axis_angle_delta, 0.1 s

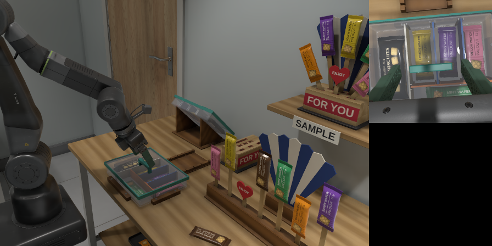R 372 -150 90, 43 0 -90, 1 -100 0, 86. Base. Camera -69 -975 628, 54 74 -41, 81 -59 1

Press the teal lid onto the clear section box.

position: 0.0 0.1 4.0
base: 0.0 0.0 0.0
